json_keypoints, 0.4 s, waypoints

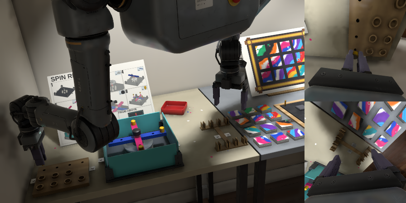R 124 -300 131, 0 0 -100, -94 -33 0, 94. L 436 348 53, 0 0 -100, -85 52 0, 16. Base. Camera -539 500 645, 75 -51 -42, -60 -79 -11
{"right": {"points": [124.2, -299.4, 250.5, 177.9, -280.9, 130.4, 70.3, -318.7, 130.6]}, "left": {"points": [435.5, 348.1, 172.7, 420.0, 357.6, 52.7, 451.1, 338.5, 52.7]}, "base": [0.0, 0.0, 0.000]}

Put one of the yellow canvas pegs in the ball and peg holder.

{"right": {"points": [123.3, -299.9, 250.2, 177.7, -280.9, 130.5, 70.2, -318.8, 130.0]}, "left": {"points": [435.1, 347.6, 169.5, 426.8, 352.8, 49.5, 443.8, 342.2, 49.6]}}
